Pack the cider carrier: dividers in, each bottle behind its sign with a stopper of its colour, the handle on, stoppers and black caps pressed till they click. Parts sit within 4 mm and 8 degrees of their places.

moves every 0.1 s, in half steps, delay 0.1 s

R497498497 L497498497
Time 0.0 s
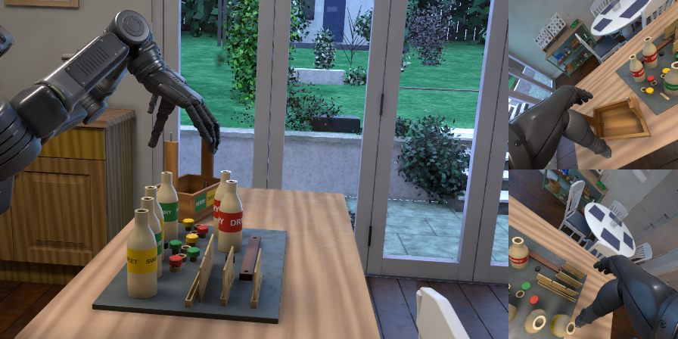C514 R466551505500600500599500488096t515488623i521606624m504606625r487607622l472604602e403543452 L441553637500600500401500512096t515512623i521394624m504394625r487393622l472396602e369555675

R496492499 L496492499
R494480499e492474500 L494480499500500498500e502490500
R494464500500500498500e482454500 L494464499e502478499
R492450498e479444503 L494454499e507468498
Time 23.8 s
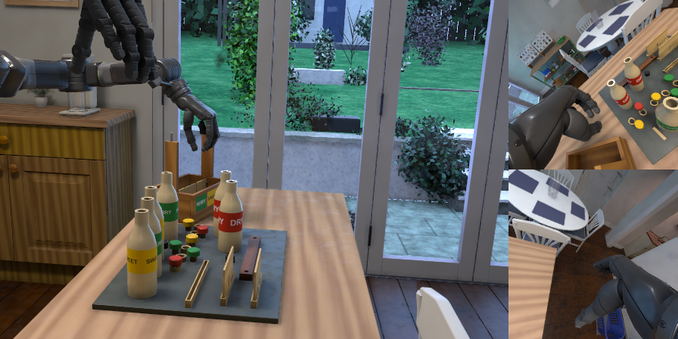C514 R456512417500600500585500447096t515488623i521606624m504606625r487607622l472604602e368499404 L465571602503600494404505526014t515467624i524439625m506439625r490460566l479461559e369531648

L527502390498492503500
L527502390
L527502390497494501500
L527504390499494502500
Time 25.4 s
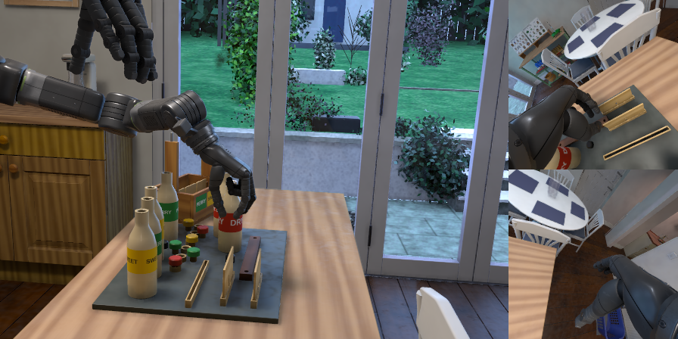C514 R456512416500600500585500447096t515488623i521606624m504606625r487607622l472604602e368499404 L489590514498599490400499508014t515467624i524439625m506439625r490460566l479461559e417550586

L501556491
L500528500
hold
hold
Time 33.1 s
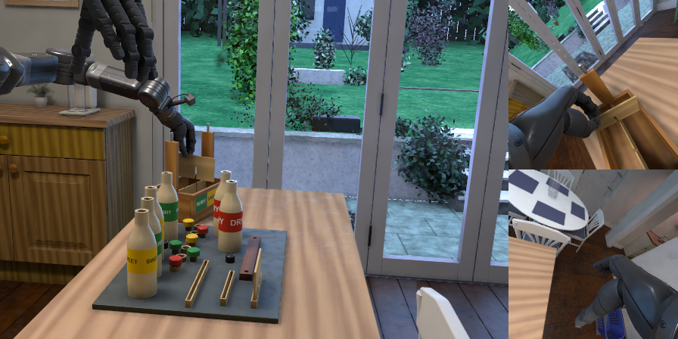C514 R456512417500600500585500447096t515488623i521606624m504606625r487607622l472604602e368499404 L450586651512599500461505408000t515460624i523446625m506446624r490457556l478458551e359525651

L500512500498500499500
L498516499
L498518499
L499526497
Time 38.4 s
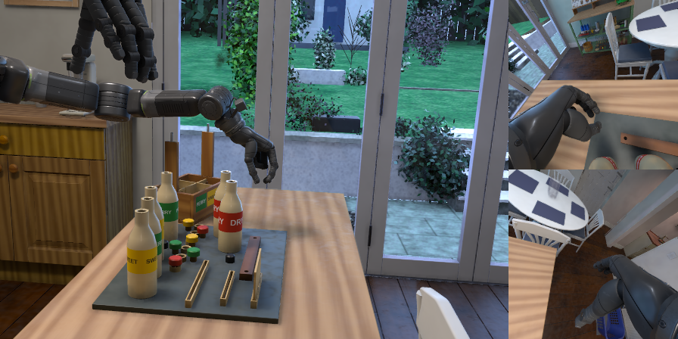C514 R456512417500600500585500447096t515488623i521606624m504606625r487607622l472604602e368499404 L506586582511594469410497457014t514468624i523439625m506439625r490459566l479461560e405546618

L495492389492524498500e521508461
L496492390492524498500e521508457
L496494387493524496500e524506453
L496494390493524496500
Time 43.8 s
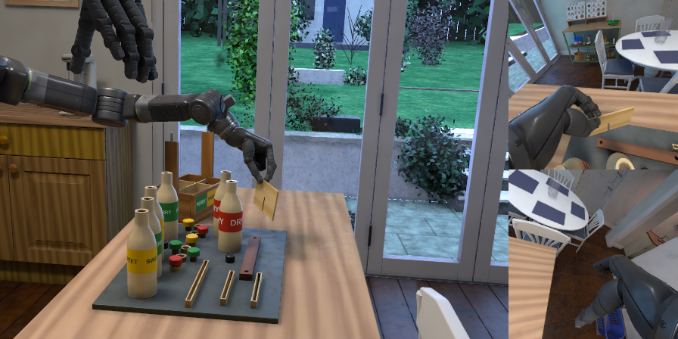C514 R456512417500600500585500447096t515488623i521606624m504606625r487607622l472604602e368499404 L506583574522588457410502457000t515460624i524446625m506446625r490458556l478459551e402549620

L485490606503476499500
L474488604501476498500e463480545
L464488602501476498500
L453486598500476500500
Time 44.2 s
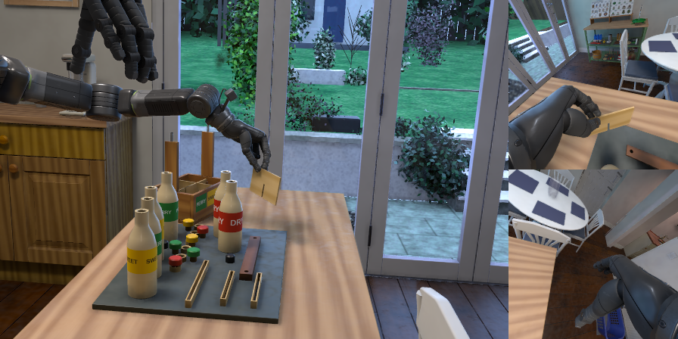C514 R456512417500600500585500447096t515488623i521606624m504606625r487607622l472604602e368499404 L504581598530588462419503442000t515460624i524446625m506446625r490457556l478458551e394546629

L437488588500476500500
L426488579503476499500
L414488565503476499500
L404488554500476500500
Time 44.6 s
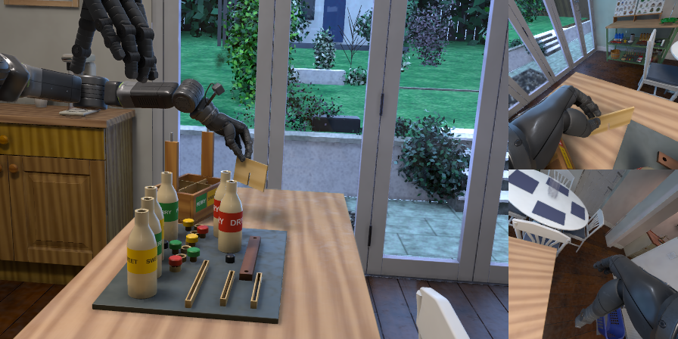C514 R456512417500600500585500447096t515488623i521606624m504606625r487607622l472604602e368499404 L492579618537588469431504428000t515460624i524446625m506446625r490457556l478458551e381541641

L397490543500476500500
L393490533500476500500
L392494528500476500500
L392502528500476500500
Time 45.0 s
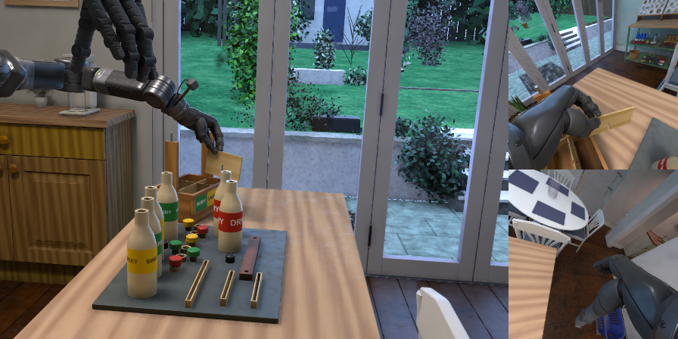C514 R456512417500600500585500447096t515488623i521606624m504606625r487607622l472604602e368499404 L471577628543587477445505417000t515460624i524446625m506446625r490457556l478458551e364529650

L396514526500478500500e435438507
L406524525500480500500
L434532516500486500500
L463536508501494503500
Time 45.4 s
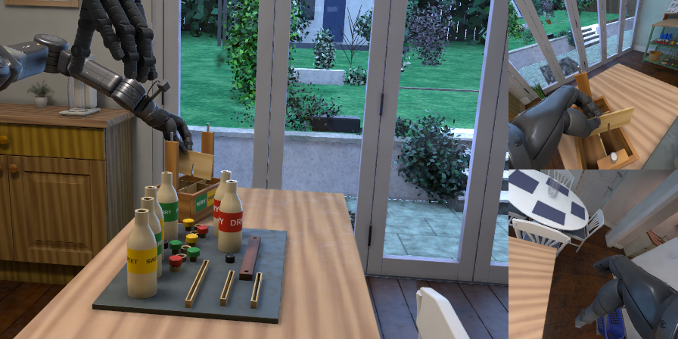C514 R456512417500600500585500447096t515488623i521606624m504606625r487607622l472604602e369499404 L449580635547587485460506409000t515460624i524446625m506446625r490457556l478458551e349515652

L485524502
hold
hold
hold
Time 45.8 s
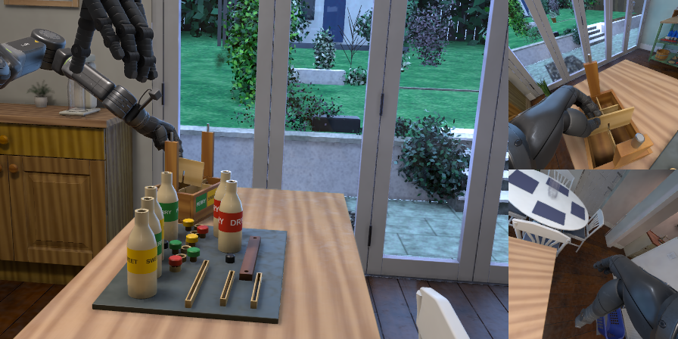C514 R456512417500600500585500447096t515488623i521606624m504606625r487607622l472604602e369499404 L444585636547587486462505408000t515460624i524446625m506446625r490457556l478458551e348513652

L499498497
hold
L499500497502498497500
L500504496505498491500
L499506495506498490500
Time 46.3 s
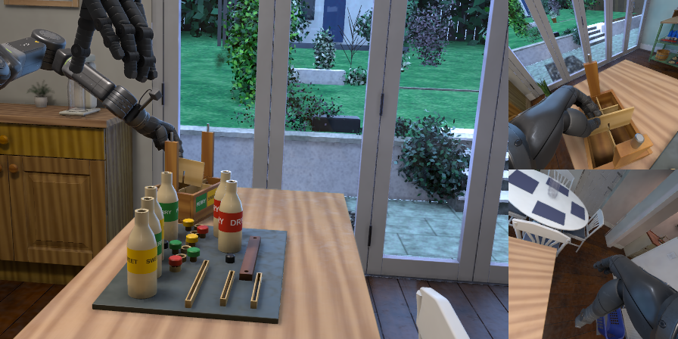C514 R456512417500600500585500447096t515488623i521606624m504606625r487607622l472604602e369499404 L444585636547587486463506407000t515460624i524446625m506446625r490457556l478458551e348514652

L499504495507496492500
L499506495506498494500
L499510495502500497500
L498514499i499505498m500507496
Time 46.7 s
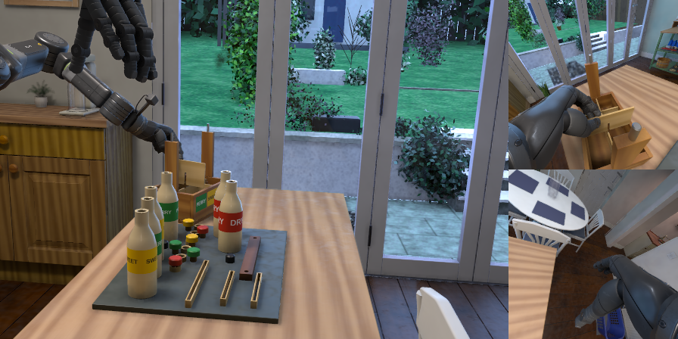C514 R456512417500600500585500447096t515488623i521606624m504606625r487607622l472604602e369499404 L445587635553585491465512407000t515460624i524446625m506446625r490457556l478458551e350516652

L498516499
L499522497
L499532497
L498536499
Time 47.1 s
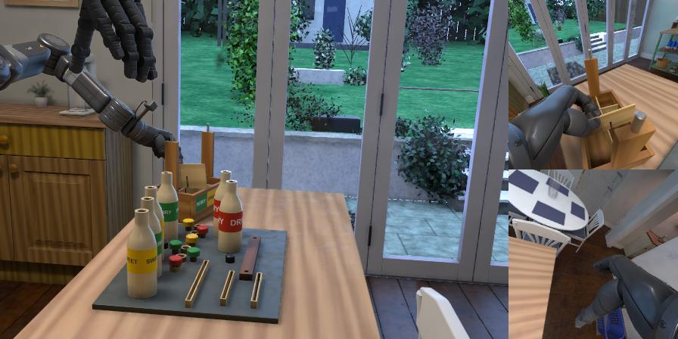C514 R455512417500600500585500447096t515488623i521606624m504606625r487607622l472604602e369499404 L445591635553584491465513407000t515460624i524446625m507446625r490457556l478458551e351517652

L500534500
L501528498
L499524497
L499516497
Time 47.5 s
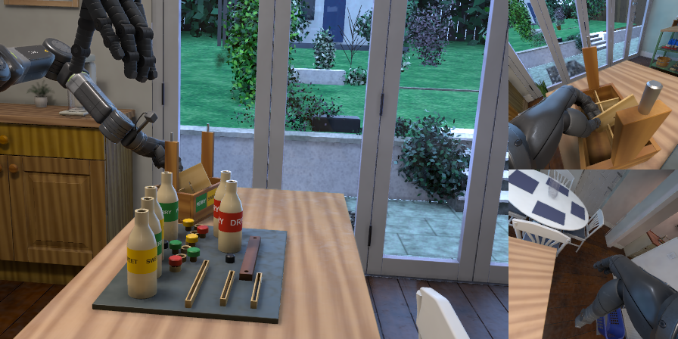C514 R456512417500600500585500447096t515488623i521606624m504606625r487607622l472604602e369499404 L445599635553584491465512407000t515460624i524446625m507446625r490457556l478458551e354521652

hold
hold
hold
L501490498
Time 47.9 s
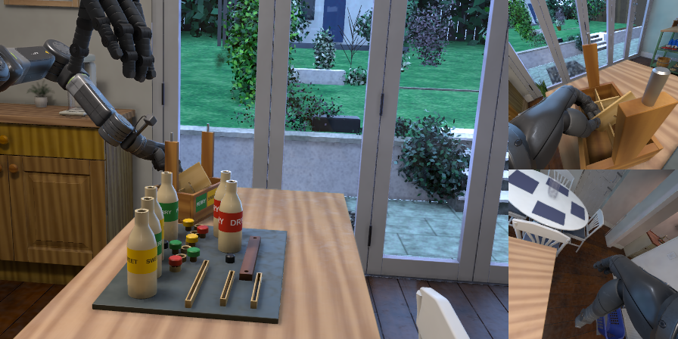C514 R455512417500600500585500447096t515488623i521606624m504606625r487607622l472604602e369499404 L444600635553584492465513407000t515460624i524446625m507446624r490457556l478458551e355521652

L502474497
L502462497
L498458499
L496458500
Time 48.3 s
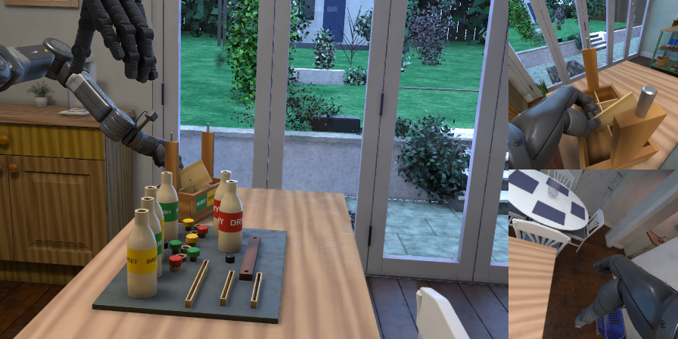C514 R456512417500600500585500447096t515488623i521606624m504606625r487607622l472604602e368499404 L445596635553584491465512407000t515460624i524446625m507446624r490457556l478458551e353520652

L498458496
L499462497
L500468500
L500480500
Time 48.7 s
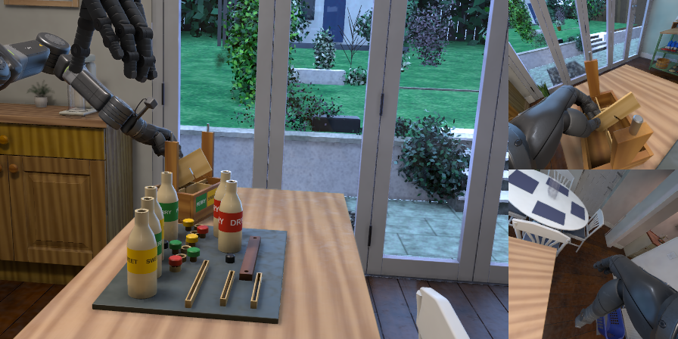C514 R455512417500600500585500447096t515488623i521606624m504606625r487607622l472604602e369499404 L445588635553584491465512407000t515460624i524446625m507446624r490457556l478458551e350516652

hold
L499496497
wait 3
L499498497
L500498496
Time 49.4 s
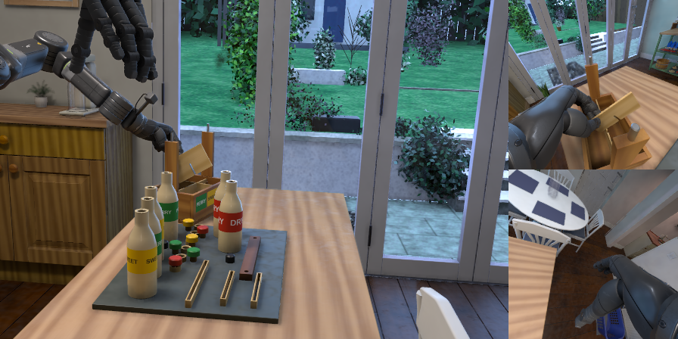C514 R456512417500600500585500447096t515488623i521606624m504606625r487607622l472604602e369499404 L445586635553584491465512407000t515460624i524446625m507446624r490457556l478458551e349515652

hold
hold
hold
L505484499503506502500
L514474499507514504500
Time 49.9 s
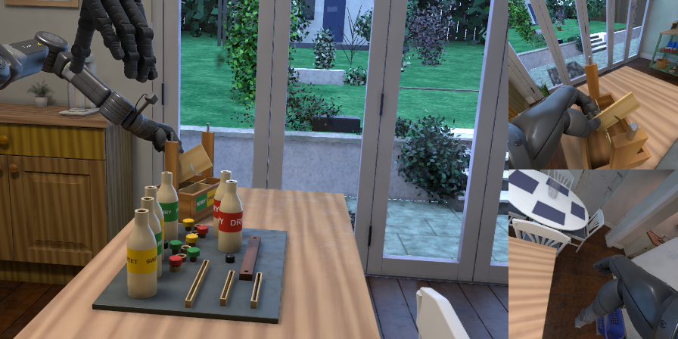C514 R456512417500600500585500447096t515488623i521606624m504606625r487607622l472604602e369499404 L445586635553584491465512407000t515460624i524446625m507446624r490457556l478458551e350515652

L531474500511524509500
L542480500514530511500
L551486501514532511500
L551492501513532513500
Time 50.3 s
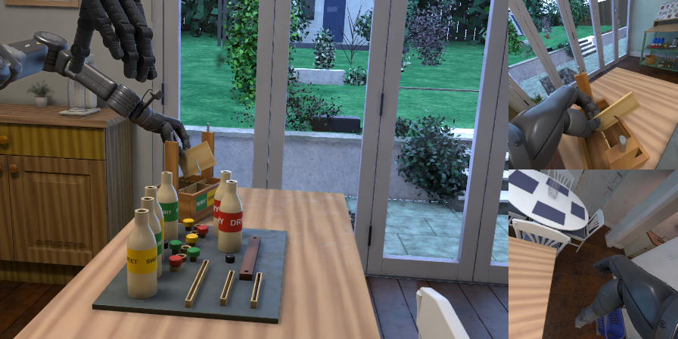C514 R455512417500600500585500447096t515488623i521606624m504606625r487607622l472604602e368499404 L451581635546588490450517415000t515460624i524446625m507446624r490457556l478458551e350515652

L551494501513532513500
L549492500516532512500
L549492500516532512500
L549494500514532511500
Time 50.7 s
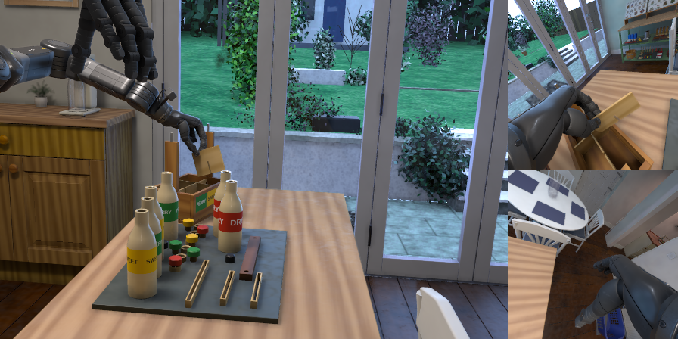C514 R456512417500600500585500447096t515488623i521606624m504606625r487607622l472604602e369499404 L462580636535593489430519431000t515460624i524446625m507446624r490457556l478458551e356521651

L549496500514532511500
L549498500516532512500
L549502500516532512500
L549506500516532512500
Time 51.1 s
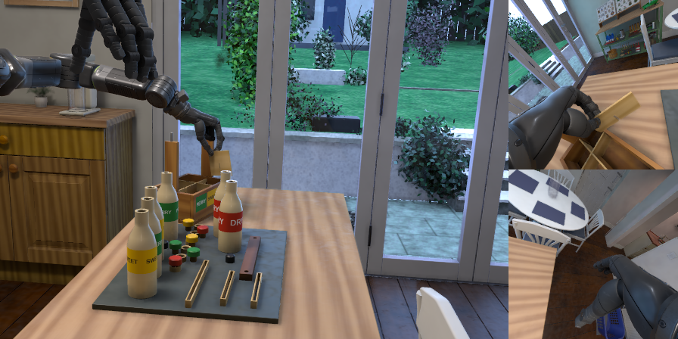C514 R456512417500600500585500447096t515488623i521606624m504606625r487607622l472604602e369499404 L472580636524597492414517452000t515460624i524446625m507446624r490457556l478458551e364529650

L548510499516532512500
L546516497514532511500t501488496i499504499
L543530498514528508500
L545546499510520506500e551532466
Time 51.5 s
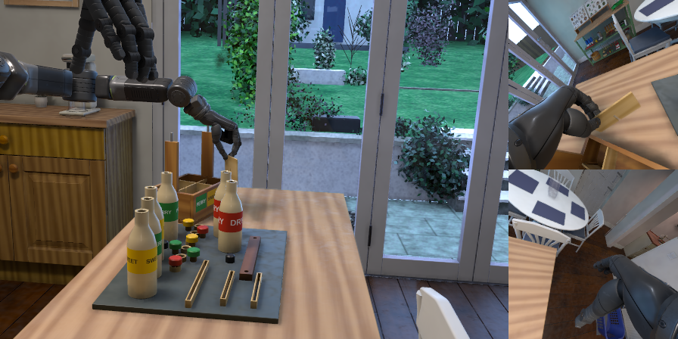C514 R456512417500600500585500447096t515488623i521606624m504606625r487607622l472604602e368499404 L483584636513599498404512475000t515460624i524445625m507446624r490457556l478458551e375539644

L539568501507512504500e544532466
L529580502e535534470
L514572499
L504552500
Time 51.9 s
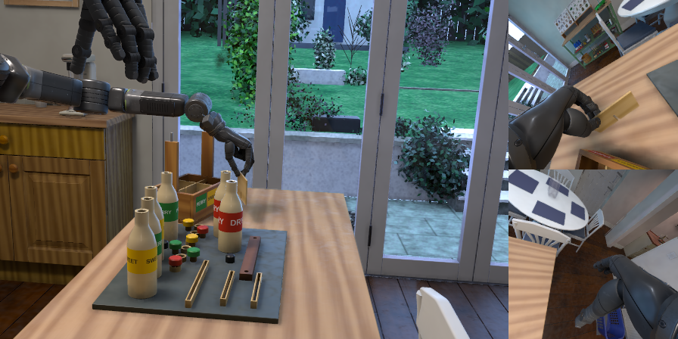C514 R456512417500600500585500447096t515488623i521606624m504606625r487607622l472604602e368499404 L492598637509600502401509486000t516460624i524445626m507446624r490457556l478458551e385546637

L498530499
L497518498
L498514499
L498514499t501491497m499505498
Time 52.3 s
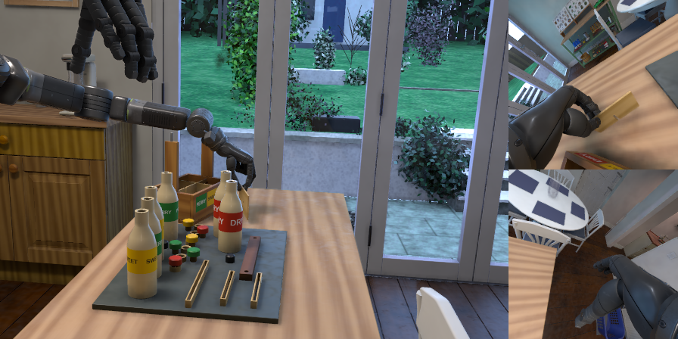C514 R456512417500600500585500447096t515488623i521606624m504606625r487607622l472604602e368499404 L492606637510600502402510486000t516460624i524445626m507446624r490457556l478458551e386549635

L498508499t500497499i500501499m500502499
Lt500501500i500499500m500499500
Lt500501500i500498500m500499500
Lt500502500i500498500m500498500
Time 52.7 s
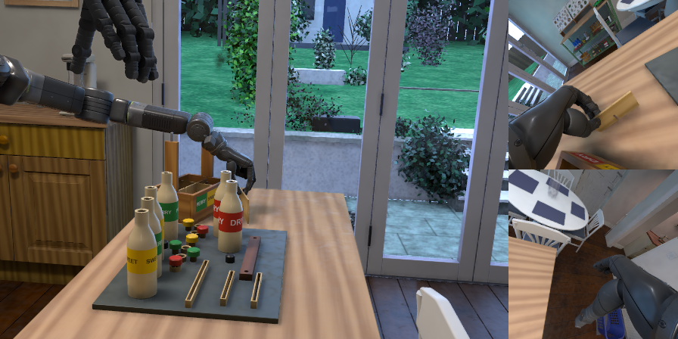C514 R456512417500600500585500447096t515488623i521606624m504606625r487607622l472604602e368499404 L492609637510600502402510485001t516461624i524444626m507445625r490457556l478458551e386550635

Lt500502500i500497500m500498500
Lm500498500
Lt500502500i500498500m500498500r500501502l500501502
Lr500501504l501502503
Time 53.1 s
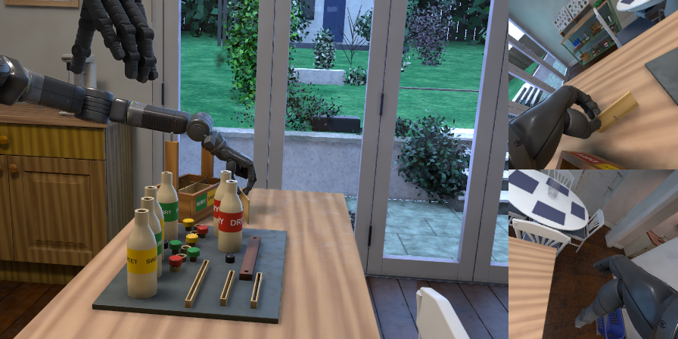C514 R456512417500600500585500447096t515488623i521606624m504606625r487607622l472604602e368499404 L492609637510599502402510485006t515463624i524441626m507443625r490457556l478458551e386550635

Lt500502500m499498500r500503505l501502505
Lm499499501r500501506l500501503
Lr500500504
Lr500500504l500500502
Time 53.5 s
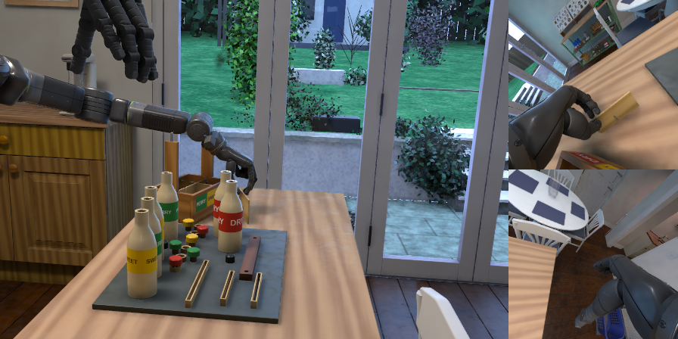C514 R456512417500600500585500447096t515488623i521606624m504606625r487607622l472604602e368499404 L492609637510599502402510485010t515465624i524440626m506441625r490460561l479460555e386550635

Lr500500502
Lr500500502
Ll500500502
L497498501499496506500r500500501
L498498503497494512500t500498501i500503500m500503500l501500502
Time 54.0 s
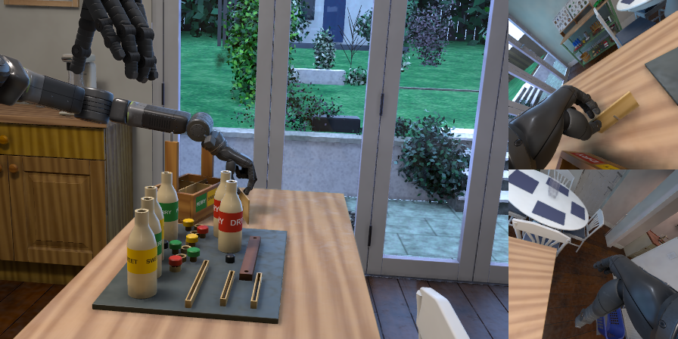C514 R456512417500600500585500447096t515488623i521606624m504606625r487607622l472604602e368499404 L492609637510599502402510485010t515465624i524440626m506441626r490459565l478461558e386550635

L499498502496494514500t500496501i500505500m500506500
L497496501498496511500t500496500i500506500
L497496501499496506500t500494500i500506500m500506500
L497496501t500497499i500502499m500501499
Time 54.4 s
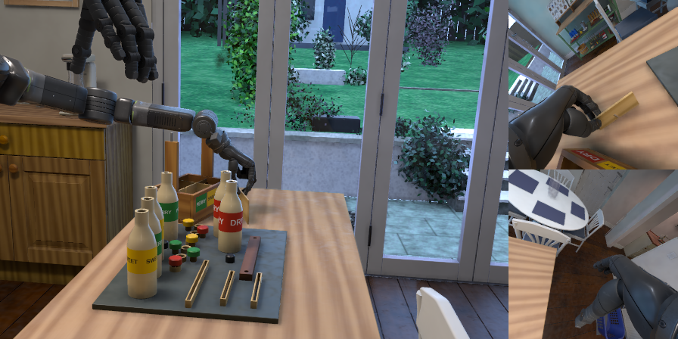C514 R456512417500600500585500447096t515488623i521606624m504606625r487607622l472604602e368499404 L492609637501600500402501481003t515463625i524444626m506446626r490460566l479461560e390550632

L497496498500500500500t500492497i499503498m500503498r500500499l500500499
Lt501487495i498504498m500504497r500500497l500500497
Lt501486495i498505498m499506497
Li498506498r500500497
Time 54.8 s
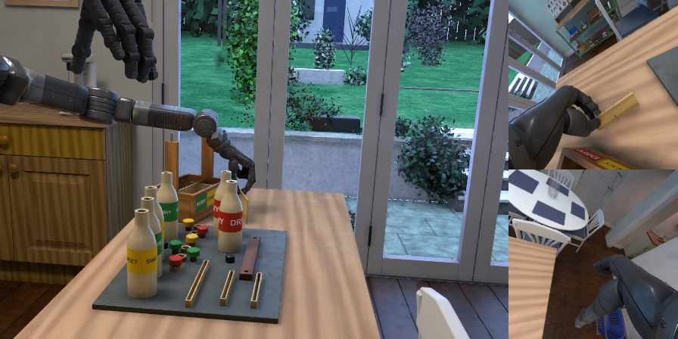C514 R456512417500600500585500447096t515488623i521606624m504606625r487607622l472604602e368499404 L492609637500600500402500481000t515461624i524445625m507446625r490460565l479461558e390550632

Lm499507497r500500497l501499498
Ll501499498
Lr500500497l501499498
Lm500506497r500500497l500500498
hold
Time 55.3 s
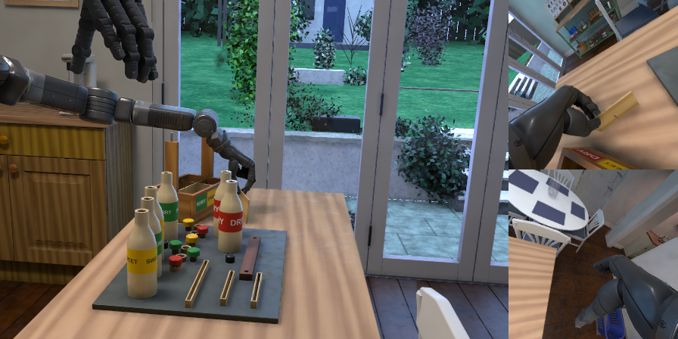C514 R456512417500600500585500447096t515488623i521606624m504606625r487607622l472604602e368499404 L492609637500600500402500481000t515460624i523445625m506447625r490460561l479460555e390550632

Lr500499497l500500498
L497496501
hold
Lr499499499l500499499
